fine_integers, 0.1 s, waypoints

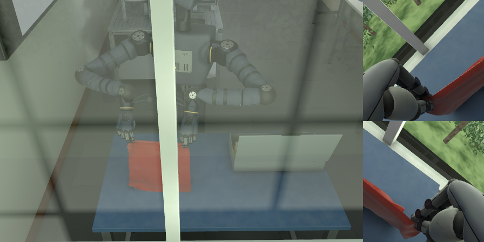R 532 -114 206, 0 0 -100, 97 25 1, 0, tips 15 42 124, 26 47 125, 5 42 123, -10 43 56, -22 42 51. L 496 130 206, 1 0 -100, -100 -6 -1, 0, tips 15 -39 126, 19 -52 126, 5 -46 125, -10 -43 56, -22 -42 51. Base. Camera 1681 477 1272, -76 -23 -60, -28 96 -2
53229,-11362,20604,19212,24841,85,0,1525,4235,12387,2560,4689,12460,546,4227,12305,-1048,4335,5568,-2202,4162,5101,49555,13046,20603,-22826,21524,-72,0,1524,-3873,12569,1921,-5182,12597,543,-4608,12452,-1010,-4277,5599,-2188,-4191,5110,0,0,0

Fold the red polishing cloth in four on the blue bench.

46965,-11980,15850,19226,24876,21,0,1812,6904,11018,1885,3443,11882,439,3385,11738,-1070,4304,5554,-2120,4051,5228,43235,12432,15856,-22937,21442,18,0,1836,-7223,11046,1957,-3513,11961,469,-3482,11737,-1021,-4299,5565,-2124,-4103,5176,-7,0,0
